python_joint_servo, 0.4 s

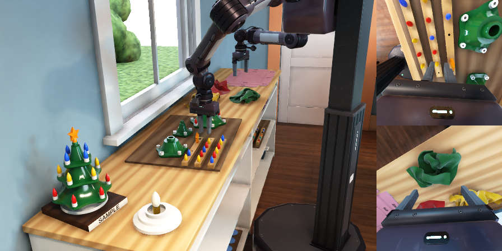R joints 29 6 14 63 -35 -93 19, 581 -310 166, 0 0 -100, 0 100 0, 110. L joints 18 76 -61 101 -50 -20 23, 306 395 91, 0 0 -100, 99 17 0, 24. Torso joints 891. Base. Camera -533 1470 626, 61 -71 -35, -77 -64 -4
right.servo_j([0.508, 0.106, 0.243, 1.094, -0.602, -1.619, 0.338])
right.gripper.move(0.110)
left.servo_j([0.319, 1.334, -1.071, 1.766, -0.867, -0.353, 0.400])
left.gripper.move(0.024)
torso.move(0.891)
base.move(0.000, 0.000, 0.000)

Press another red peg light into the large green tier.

right.servo_j([0.509, 0.107, 0.242, 1.093, -0.602, -1.618, 0.338])
left.servo_j([0.257, 1.350, -1.097, 1.725, -0.763, -0.323, 0.398])
